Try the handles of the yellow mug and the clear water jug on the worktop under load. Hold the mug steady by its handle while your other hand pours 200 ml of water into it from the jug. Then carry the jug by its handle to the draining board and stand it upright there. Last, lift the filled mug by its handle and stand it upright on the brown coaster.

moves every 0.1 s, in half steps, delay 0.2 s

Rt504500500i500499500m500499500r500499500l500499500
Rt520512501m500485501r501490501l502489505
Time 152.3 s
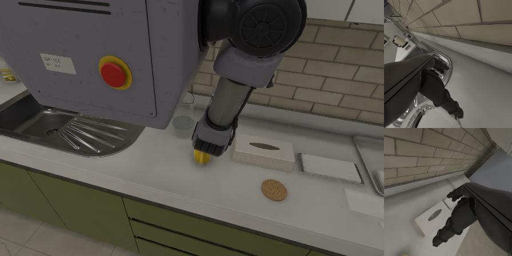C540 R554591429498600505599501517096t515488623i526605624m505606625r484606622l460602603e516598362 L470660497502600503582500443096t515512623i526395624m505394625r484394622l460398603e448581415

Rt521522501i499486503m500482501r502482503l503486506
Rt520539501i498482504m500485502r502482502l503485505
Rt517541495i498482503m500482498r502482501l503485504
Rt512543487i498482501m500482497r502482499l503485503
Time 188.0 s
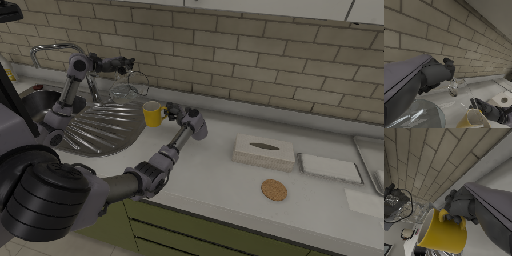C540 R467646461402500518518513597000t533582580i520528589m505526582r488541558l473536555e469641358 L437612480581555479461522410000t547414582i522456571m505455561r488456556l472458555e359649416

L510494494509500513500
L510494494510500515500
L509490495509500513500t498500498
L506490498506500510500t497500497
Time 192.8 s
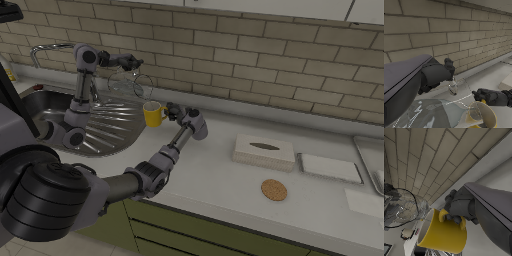C540 R467647461402500518518513597000t533582580i520528589m505526582r488541558l473536555e469641358 L444610474562578490451528417000t548414584i522455571m505455561r488456556l472458556e384644412

L500490500505500509500
hold
L498490504504500507500
hold
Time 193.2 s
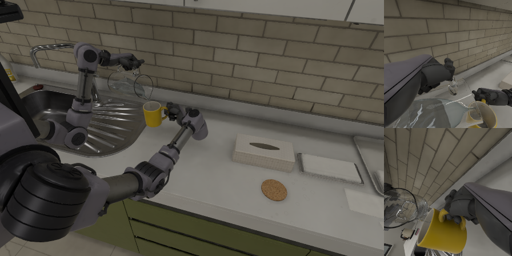C540 R468647461402500518518513597000t533582580i520528589m505526582r488541558l473536555e469641358 L444609473560579491451529418000t548414584i522455571m505455561r488456556l472458556e387643411

L500492503
hold
hold
hold
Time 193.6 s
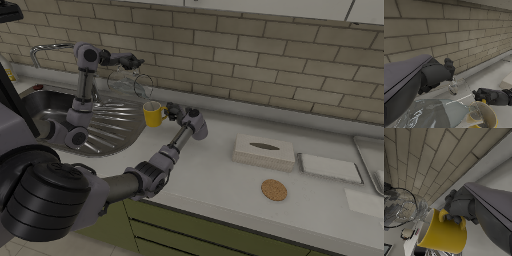C540 R467647461402500518518513597000t533582580i520528589m505526582r488541558l473536555e469641358 L444609473560580492451529418000t548414584i522455571m505455561r488456556l472458556e387643411

hold
L499490501505500509500
L500490500506500510500
L501488501506500510500
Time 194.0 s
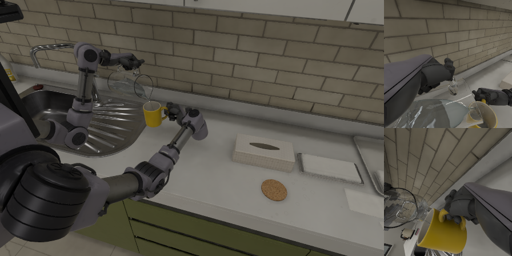C540 R467647461402500518518513597000t533582580i520528589m505526582r488541558l473536555e469641358 L444609473560580492451529418000t548414584i522455571m505455561r488456556l472458556e387643411

L503488500506500510500
L503488500506500510500
L503490500506500510500
hold
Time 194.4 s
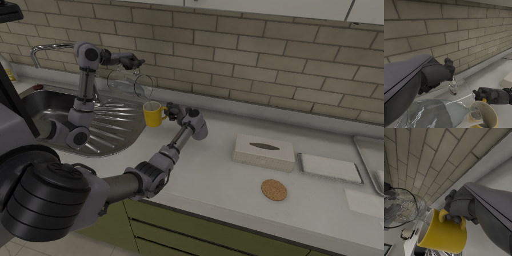C540 R467647461402500518518513597000t533582580i520528589m505526582r488541558l473536555e469641358 L445609473558581493450529419000t548414584i522455571m505455561r488456556l472458556e390642410

hold
hold
hold
hold
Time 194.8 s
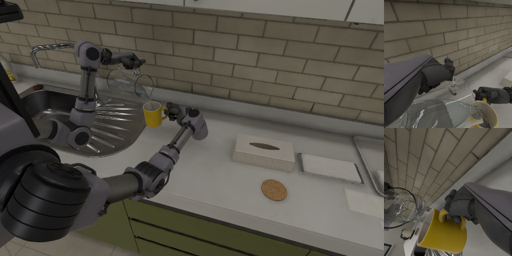C540 R468647461402500518518513597000t533582580i520528589m505526582r488541558l473536555e469641358 L445609472556582494449529419000t548414584i522455571m505455561r488456556l472458556e392641410

L501490501507500507500
L503488500
L503488500506500510500
L503488500506500510500
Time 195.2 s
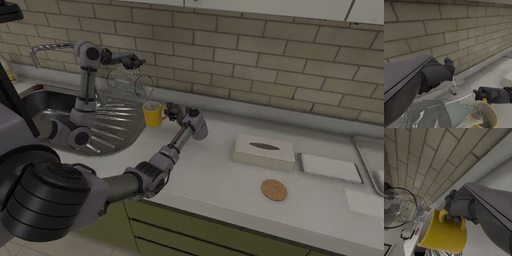C540 R467647461402500518518513597000t533582580i520528589m505526582r488541558l473536555e469641358 L445609472556583495449530419000t548414584i522455571m505455561r488456556l472458556e392641409

Rt498502506r500495500 L503488500506500510500
Rt497502507r500494499 L503488500506500510500
Rt497502507r500494498
Rt497499505r500495500 L499492501
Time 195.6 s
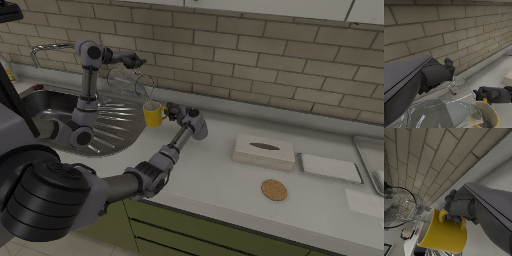C540 R467647461402500518518513597000t533582580i520528589m505526582r488541558l473536555e469641358 L446608472554584497449530420000t548414584i522455571m505455561r488456556l472458556e395640408

Rt496497503i500498493m500501495r500496503
Rt496493505m500502496r500498506
hold
hold
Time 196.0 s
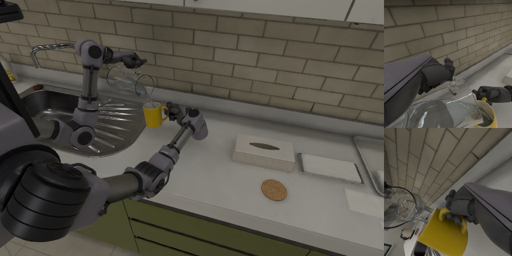C540 R467647461402500518518513597000t534585585i520530590m505524580r489536554l473536555e469641358 L446608471553585498448530420000t548414584i522455571m505455561r488456556l472458556e396639408

hold
L501492504
hold
hold
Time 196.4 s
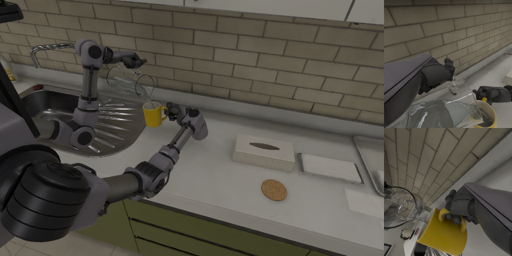C540 R467647461402500518518513597000t533584583i520529590m505525582r489537556l473536555e469641358 L446608471553585498448530420000t548414584i522455571m505455561r488456556l472458556e396639408

hold
L497494503
hold
hold
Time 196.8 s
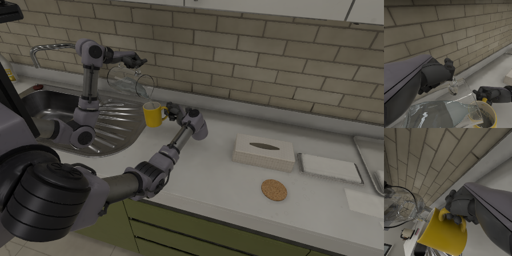C540 R467647461402500518518513597000t533584583i520529590m505525582r489537556l473536555e469641358 L447607472553585498448530420000t548414584i522455571m505455561r488456556l472458556e396639408

hold
hold
hold
L493498507499500499500
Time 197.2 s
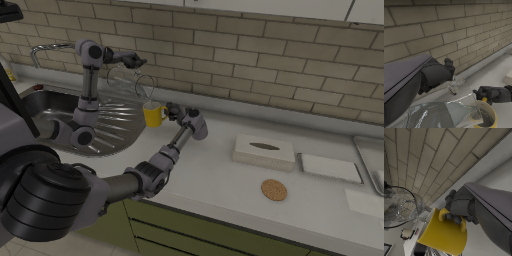C540 R467647461402500518518513597000t533584583i520529590m505525582r489537556l473536555e469641358 L447608471553585498448530420000t548414584i522455571m505455561r488456556l472458556e396639408

L485504513492500491500
L481508517489500488500
L481508517488500487500
L482508516488500487500
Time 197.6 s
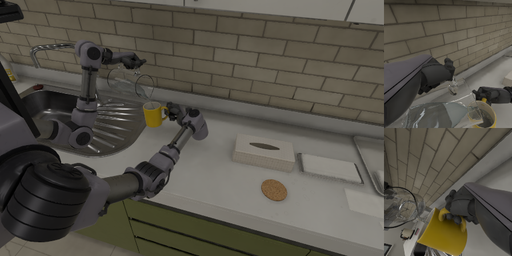C540 R468647461402500518518513597000t533584583i520529590m505525582r489537556l473536555e469641358 L446608472557582495449530419000t548414584i522455571m505455561r488456556l472458556e392641409

L484510515489500488500
L490504509495500494500
hold
L500492503
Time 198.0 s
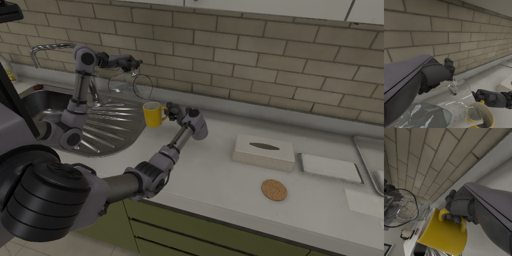C540 R467647461402500518518513597000t533584583i520529590m505525582r489537556l473536555e469641358 L443611475566574487453527416000t548414584i522455571m505455561r488456556l472458556e379646413

hold
hold
hold
hold
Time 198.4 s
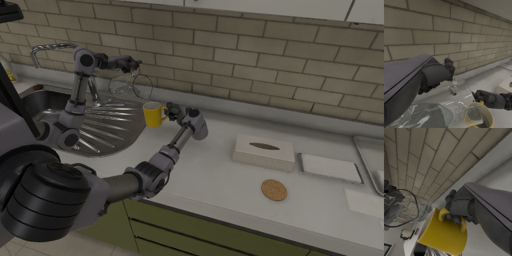C540 R468647461402500518518513597000t533584583i520529590m505525582r489537556l473536555e469641358 L442612475568572486453527416000t548414584i522455571m505455561r488456556l472458556e377646413

hold
hold
hold
hold
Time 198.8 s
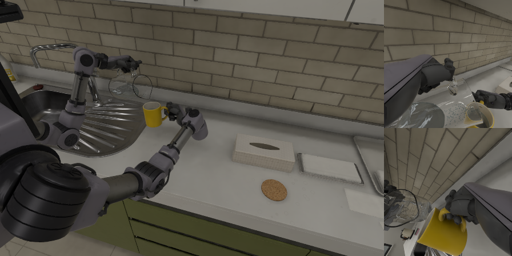C540 R467647461402500518518513597000t533584583i520529590m505525582r489537556l473536555e469641358 L442612475568572486453527416000t548414584i522455571m505455561r488456556l472458556e377646413

hold
hold
hold
hold
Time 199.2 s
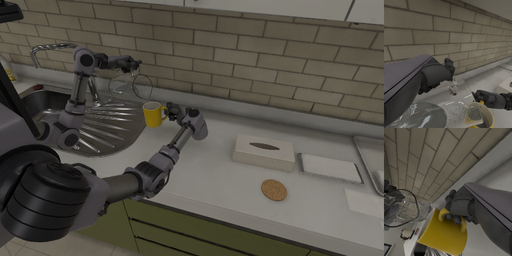C540 R467647461402500518518513597000t533584583i520529590m505525582r489537556l473536555e469641358 L442612475568572486453527416000t548414584i522455571m505455561r488456556l472458556e377646413

hold
hold
hold
hold
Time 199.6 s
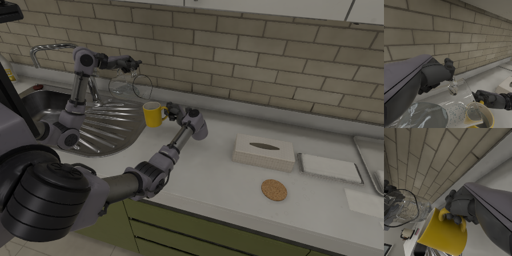C540 R467647461402500518518513597000t533584583i520529590m505525582r489537556l473536555e469641358 L442612475568572486453527416000t548414584i522455571m505455561r488456556l472458556e377646413

hold
hold
hold
hold
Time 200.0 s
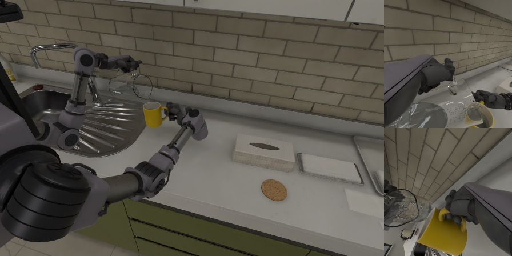C540 R467647461402500518518513597000t533584583i520529590m505525582r489537556l473536555e469641358 L442612475568572486453527416000t548414584i522455571m505455561r488456556l472458556e377646413

hold
L494494505500500503500
L491494508497500500500
L487496512493500495500
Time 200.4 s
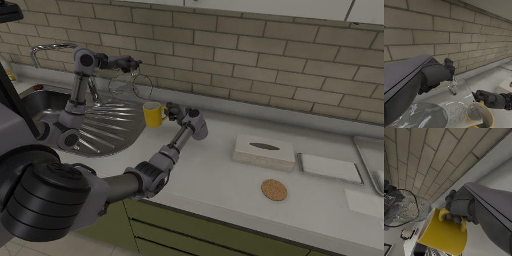C540 R467647461402500518518513597000t533584583i520529590m505525582r489537556l473536555e469641358 L442612475568572486453527416000t548414584i522455571m505455561r488456556l472458556e377646413

R501496501 L485498513488500492500
R508494491500504500500 L479500516484502488500
R517492480501506501500 L475498520483502483500
R522492470501508501500 L470500521483500483500
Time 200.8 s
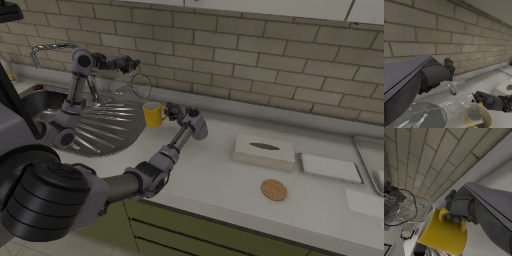C540 R468646461402500518518513597000t533584583i520529590m505525582r489537556l473536555e469641358 L440612476572567481455524414000t548414584i522455571m505455561r488456556l472458556e370647415

R528490465501510501500 L470500524481500482500
R534486454503514503500 L467498526483500481500
R539484447503514503500 L467500526483500481500
R542486442504516502500 L472502520481502479500
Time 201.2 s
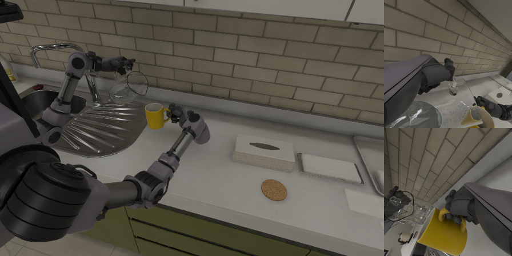C540 R472645455403500524524512596000t533584583i520529590m505525582r489537556l473536555e468647351 L435612480581552472457518412000t548414584i522455571m505455561r488456556l472458556e354647418

R543484440504516502500 L479506513481502479500
R542484439503516503500 L484510503480502480500
R542482439504516504500 L489514497480504480500
R543484437505518503500 L493518493480504480500
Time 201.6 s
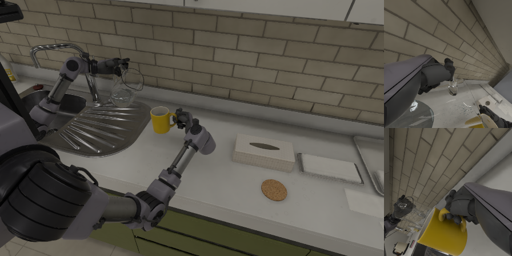C540 R479643445406499534534510594000t533584583i520529590m505525582r489537556l473536555e469655337 L430613483587536465459514410000t548415585i522455572m505455561r488456556l472458555e340645419

R543484440504518502500 L496518490480506480500
R543484440504516502500 L495518488480506480500
R543482440505516503500 L495518488479506479500
R542484442504516502500 L497518487479506479500
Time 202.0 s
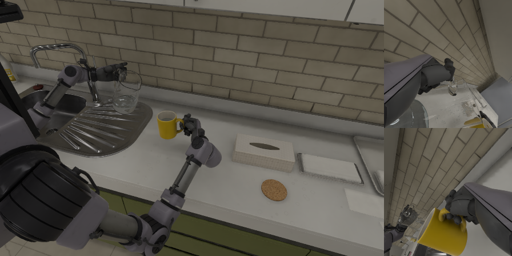C540 R489639431412497547547507588000t533584583i520529590m505525582r489537556l473536555e473659321 L428617481590514458457506410000t548415585i522455572m505455561r488456556l472458555e333647416

R539486444503516503500 L498518489479506479500
R534488454503514503500 L498518489480506480500
R525490465503510503500 L498516489480506480500
R521490473504508502500 L498514491483504483500
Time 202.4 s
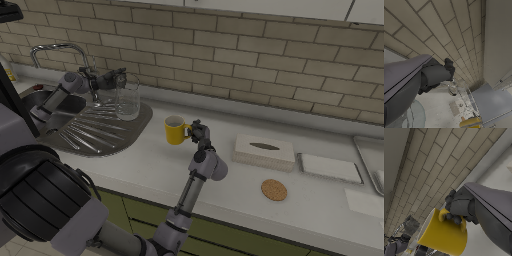C540 R498636418418496557557505582000t533583583i520529590m505525582r489537556l473536555e480659303 L427621478589492454454500411000t548415585i522455572m505455561r488456556l472458555e329648412

R517492477503506503500 L499508493487504488500
R511494488501504501500 L500506494489504491500t498496496
L500504497491502492500
Lt498496496
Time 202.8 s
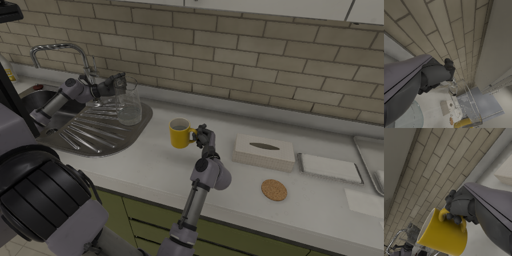C540 R503635411422494562562504578000t533583583i520529590m505525582r489537556l473536555e485656293 L427623475585477453451496413000t548415585i522455572m505455561r488456556l472458555e328650410

L501496501496500498500
R501498501 Lt496497499
Lt495498500
hold
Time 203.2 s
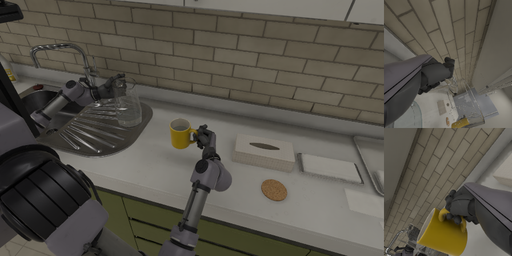C540 R503635411422494563563504578000t533583583i520529590m505525582r489537556l473536555e485656292 L426624475584472453450495413000t550414583i522455571m505454561r488456556l472458555e328650409

Lt496498499 B500499502
B500499504
Lt495497498 B500500507
B500500510
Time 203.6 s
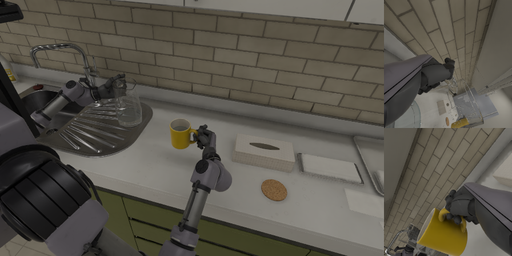C540 R503635411422494563563504578000t533583583i520529590m505525582r489537556l473536555e485656292 L426624475584472453450495413000t549414584i522455571m505454561r488456556l472458555e328650409

Lt495497499 B500499513
B500499515
B500499517
B500499519
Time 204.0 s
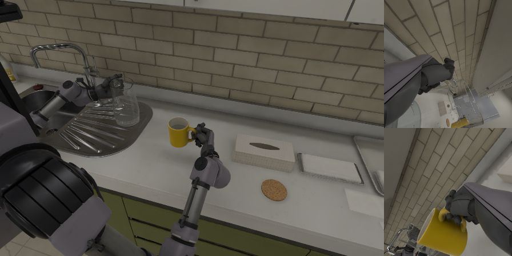C540 R501635414421494561560504580000t533583583i520529590m505525582r489537556l473536555e486656294 L422624476585472456453495412000t548414584i522455571m505454561r488456556l472458555e326650407

B500499521
B500499522
B500499524
B500499524
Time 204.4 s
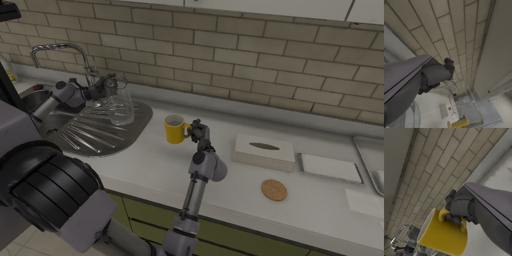C540 R496635419417494556556504583000t533583583i520529590m505525582r489537556l473536555e488656299 L415624477587472460458495410000t548414584i522455572m505455561r488456556l472458555e322650403

B500498524
B500498524
B499499523
B499499522
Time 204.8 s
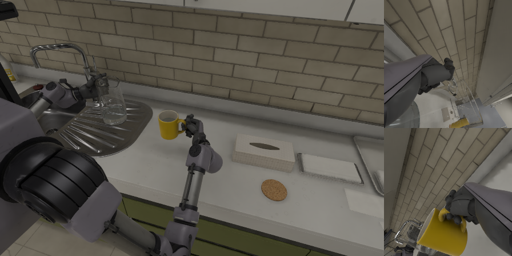C540 R490635426414494550550504586000t533583583i520529590m505525582r489537556l473536555e490656306 L404624478590472467464495407000t548414584i522455572m505455561r488456556l472458555e317650397

B500499521
B500499520
L502494503499500498500 B500499517
B500499514
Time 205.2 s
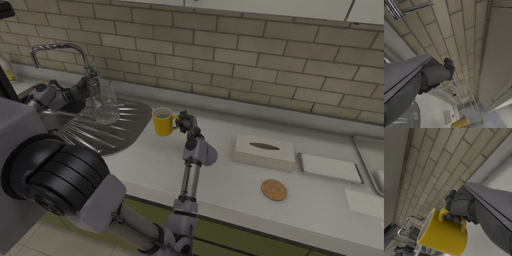C540 R483635432411494544544504590000t533583583i520529590m505525582r489537556l473536555e491656312 L394624477592472473470495405000t548414584i522455572m505455561r488456556l472458555e313650392

L501496502 B500499512
B500500510
B500500507
hold
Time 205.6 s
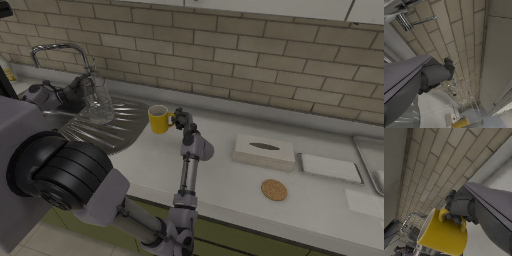C540 R479635435409494541541504591000t533583583i520529590m505525582r489537556l473536555e492656316 L389624477593472476474496404000t548414584i522455572m505455561r488456556l472458555e310650388

hold
hold
L501506502503500505500
L497518504
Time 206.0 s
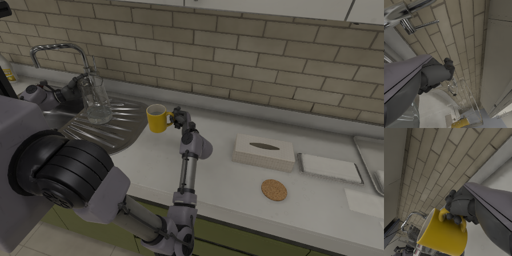C540 R477635437408494539539504592000t533583583i520529590m505525582r489537556l473536555e492656317 L386624477593472478476496403000t548414584i522455572m505455561r488456556l472458555e309650387

L495532504500500500500
L497540504496500495500
R501498502 L495546504496500495500
L495542504496500495500
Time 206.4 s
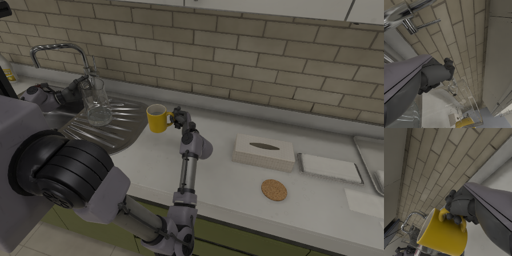C540 R477635437408494539539504592000t533583583i520529590m505525582r489537556l473536555e492656317 L386629477594475477476497403000t548414584i522455572m505455561r488456556l472458555e310650387

L495532504
L498522505496500497500
L500510504
L501500502
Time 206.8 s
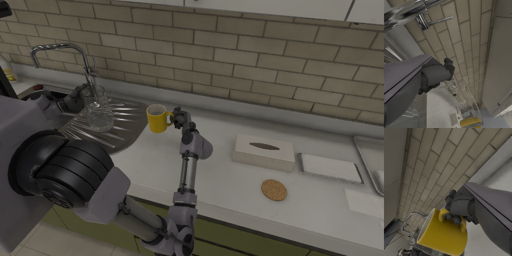C540 R478635436408494539539504592000t533583583i520529590m505525582r489537556l473536555e492656317 L385638478593472478476497403000t548414584i522455572m505455561r488456556l472458555e312652386

hold
hold
hold
L500500504496500495500
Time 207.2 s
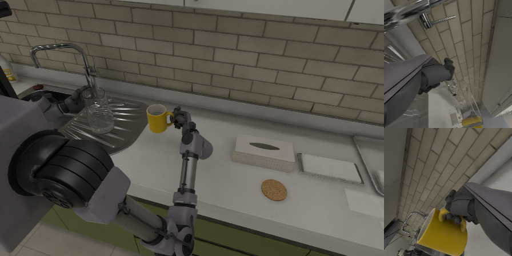C540 R478635436408494539539504592000t533583583i520529590m505525582r489537556l473536555e492656317 L385640478593471478476496403000t548414584i522455572m505455561r488456556l472458555e312652386

L500504504492500493500
L500508504
L501506502
L501506502
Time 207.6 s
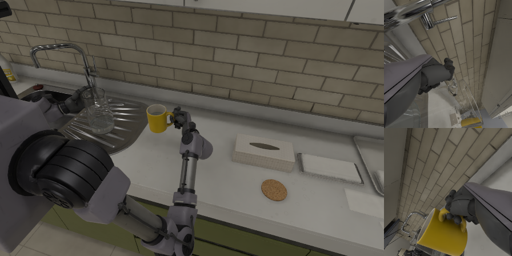C540 R478635437408494539539504592000t533583583i520529590m505525582r489537556l473536555e492656317 L384641478593469478476495403000t548414584i522455572m505455561r488456556l472458555e313652386

L501506502
L501508502
L501508502
L501494502503500505500
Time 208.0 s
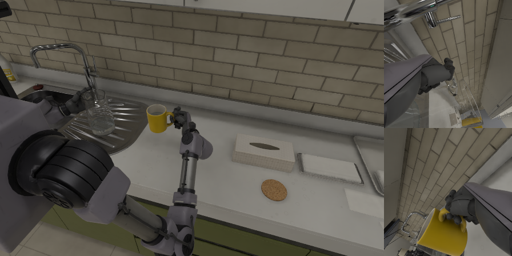C540 R478635436408494539539504592000t533583583i520529590m505525582r489537556l473536555e492656317 L384643478592468479476495403000t548414584i522455572m505455561r488456556l472458555e313652386

hold
hold
L501498502
hold
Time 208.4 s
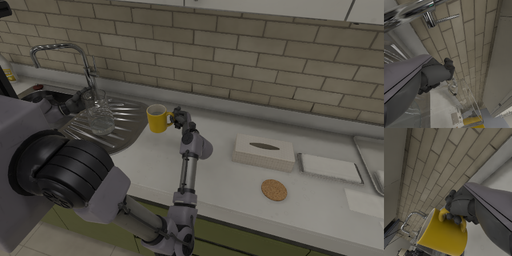C540 R478635436408494539539504592000t533583583i520529590m505525582r489537556l473536555e492656317 L384643478593471478476495403000t548414584i522455572m505455561r488456556l472458555e313652386

hold
L500502500497500495500t507493499i500495500m500497509r500498510l499497507
Lt521491493i501491507m500486527r500489526l499493513
L501498502t513488492i501484516m500480535r499478537l498487522
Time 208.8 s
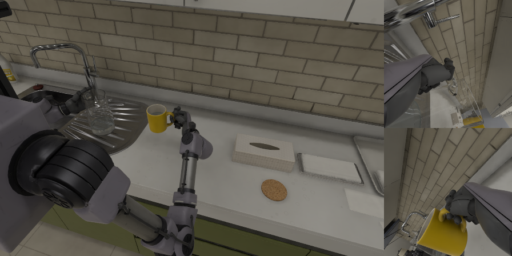C540 R478635437408494539539504592000t533583583i520529590m505525582r489537556l473536555e492656317 L384643478593471478476495403000t548414584i522455572m505455561r488456556l472458555e313652386

Lt509495495i502475523m500479530r499483528l498489519
Lt499498499i502477521m500480521r499483520l498488517
Lt499501502i502477517m500481515r499485513l498487513
Lt499501501i501488509m500486508l498490508
